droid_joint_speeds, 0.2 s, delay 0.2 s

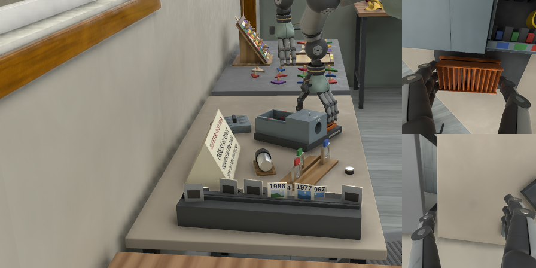R joints 112 76 -129 119 -72 -4 40, 396 -411 197, 0 0 -100, 0 100 0, 126, tips 0 -75 145, 23 74 147, 0 74 147, -23 74 147. L joints 81 -1 -117 97 -65 -13 -38, 366 -49 71, 1 1 -100, 69 -72 0, 113, tips 0 66 146, 23 -65 147, 0 -65 147, -23 -65 147. Torso joints 842. Base. Camera 880 1815 702, -6 -94 -34, -100 8 -6

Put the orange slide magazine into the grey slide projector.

[0.00, 0.00, 0.00, 0.00, 0.00, 0.00, 0.00, 0.00, 0.000, 0.000, 0.000, 0.000, 0.000, 0.000, 0.000, 0.000, 0.000, 0.000, 0.000, 0.000, -0.04, -0.01, -0.03, -0.05, 0.03, -0.02, -0.03, 0.22, 0.000, 0.000, 0.000, 0.000, 0.000, 0.000, 0.000, 0.000, 0.000, 0.000, 0.000, 0.000, 0.000, 0.000, 0.000, 0.00]
